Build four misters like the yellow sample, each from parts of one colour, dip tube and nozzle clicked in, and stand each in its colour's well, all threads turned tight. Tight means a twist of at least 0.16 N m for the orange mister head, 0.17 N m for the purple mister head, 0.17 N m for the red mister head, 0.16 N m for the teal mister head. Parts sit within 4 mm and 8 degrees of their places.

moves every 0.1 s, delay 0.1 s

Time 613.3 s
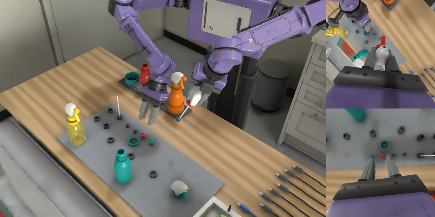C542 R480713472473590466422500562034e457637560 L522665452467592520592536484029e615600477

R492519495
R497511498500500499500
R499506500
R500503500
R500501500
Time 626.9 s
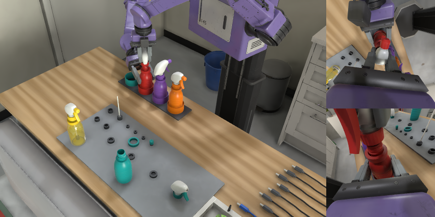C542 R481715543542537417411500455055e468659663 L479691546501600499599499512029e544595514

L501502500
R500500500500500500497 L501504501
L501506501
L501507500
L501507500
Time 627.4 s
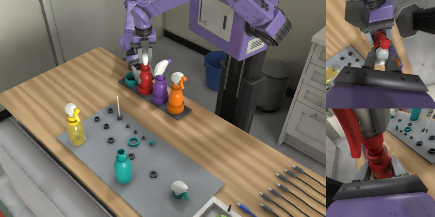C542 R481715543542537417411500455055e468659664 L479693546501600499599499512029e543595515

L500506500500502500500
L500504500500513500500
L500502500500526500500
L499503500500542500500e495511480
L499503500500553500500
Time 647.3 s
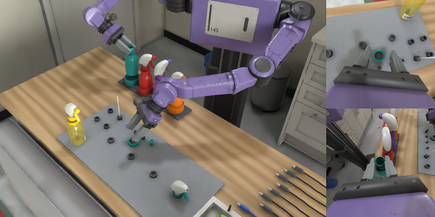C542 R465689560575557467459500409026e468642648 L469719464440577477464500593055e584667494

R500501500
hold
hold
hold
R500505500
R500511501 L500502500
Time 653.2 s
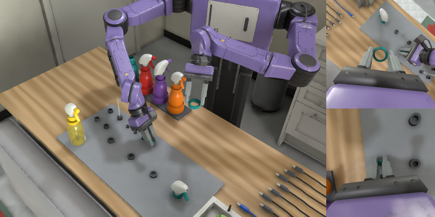C542 R488728462533591474438500422014e451652554 L525682466487580441403501523042e611653476

R505459501498498496500e493488510
R509444502497497494500e492487512
R513433504497496492500 Le498503501
R515426505496495491500
R516424505496495491500
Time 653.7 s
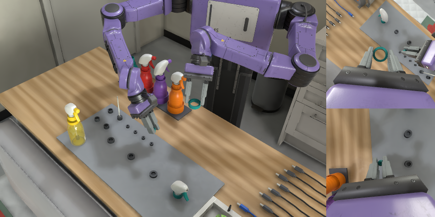C542 R492706463540587471441501420014e447645560 L525682466487580441403501523042e611654476

R517423505496495491500
R518423505496495490500
R517423505496495490500
R516426505495495491500
R515430505496496492500
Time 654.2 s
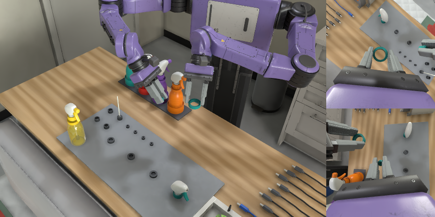C542 R499671465554578469447503415014e446636563 L525682466487580441403501523042e611654476

R513440505496496493500
R511451504497497494500
R507471502498498496500
R503487500
R501498500500500499500
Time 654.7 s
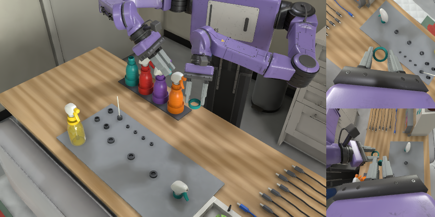C542 R504648467562571468452503413014e447632562 L525682466487580441403501523042e611654476

hold
hold
hold
B500500495
B500500486
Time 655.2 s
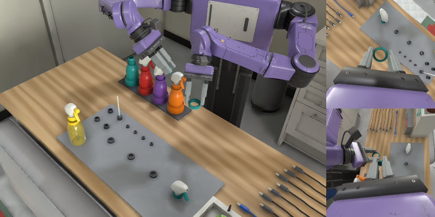C542 R504648467563571468451504413014e447632563 L525682466487580441403501523042e611654476

B500500475
R498500501 L498500501 B500500466
B500500457
B500500448
R499499501 L499499501 B500500441
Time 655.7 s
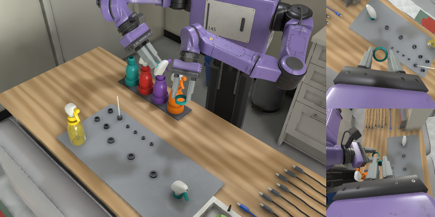C542 R488648478558571460440504420014e445632581 L509682474479580444407501536042e596654472

B500500435
B500500429
R500500502 B500500424
B500500421
R500500501 B500500420
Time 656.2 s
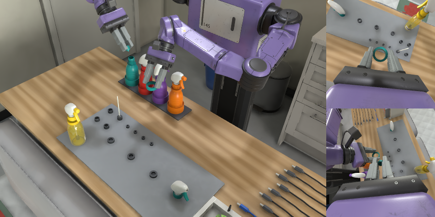C542 R463648506545571446421504439014e449632616 L481682497465580451420501560042e565654471

B500500419
B500500419
B500500420
B500500423
B500500428
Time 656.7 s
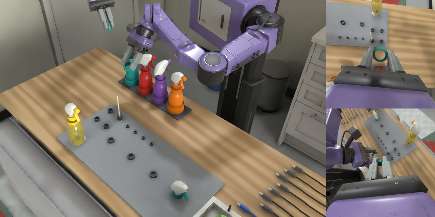C542 R445648544527571435406504465014e464632653 L460682529452580464441501581042e532654480

L501500500 B500500434
B500500440
B500500447
B500500456
R501500499 B500500465
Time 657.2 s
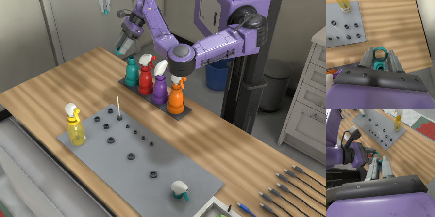C542 R439648573512571430401504486014e481632675 L451682555446580475459501591042e511654492

R501500498 B500500474
L500500498 B500500483
R500500497 L501500497
hold
hold
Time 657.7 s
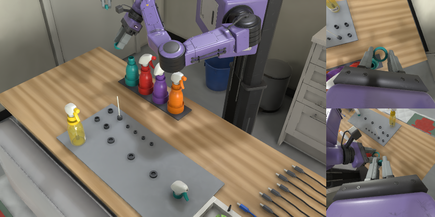C542 R439648580508571430400504492014e486632680 L449682562444580478465501594042e506654495

hold
hold
hold
Le499491499
Le499473494
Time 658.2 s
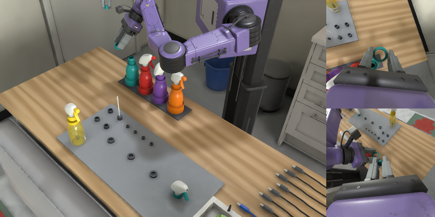C542 R439648580509571430400504492014e486632680 L450682562444580478465501593042e506653495

Le498457495
Le500448497
Le502449500
Le504449504
Le506450507
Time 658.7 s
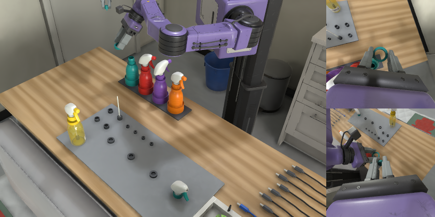C542 R439648580509571430400504492014e486632680 L449682561444580478464501593042e506632494

Le508451511
Le511451514
Le513452518
Le512460518
hold
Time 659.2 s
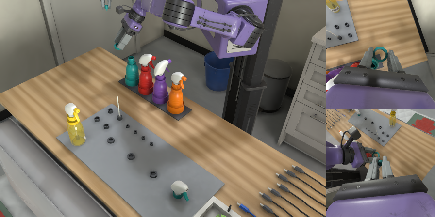C542 R439648580509571430400504492014e486632680 L449682561444580478465501594042e511610501

hold
hold
L501501499500499500500
L507504499500496501500
L516508498499491502500
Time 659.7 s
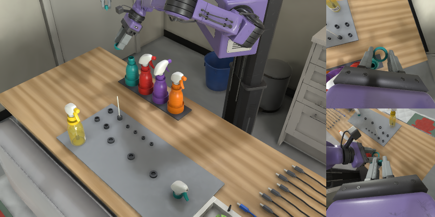C542 R439648579509571430400504492014e486632680 L450683561445580477463501593042e512608502

L525514498499485503500
L529519497499482503500
L524520497499483503500
L515517497499488502500
L507511498499493501500
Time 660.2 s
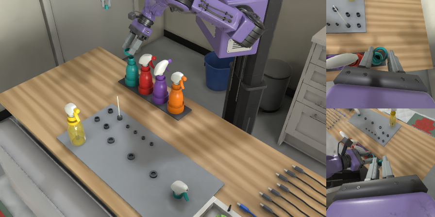C542 R439648580509571430400504492014e486632680 L460690560448577463443500582042e512604512

L502506499500496500500
L501503500500498500500
hold
hold
hold
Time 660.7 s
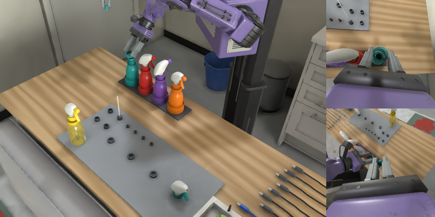C542 R439648580509571430400504492014e486632680 L461692560449577461440500580042e511604514

hold
L501503501502500498500
L503507502503500497500
L502511502e496509495
L501513501
L500517500
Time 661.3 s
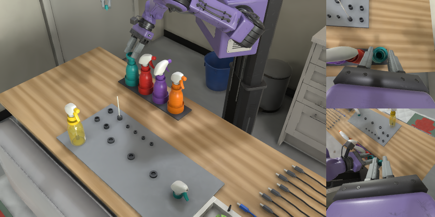C542 R439648579509571430400504492014e486632680 L462695560451579463440500580042e510607513

L500519500
L500517500
L501512500500500500516
hold
hold
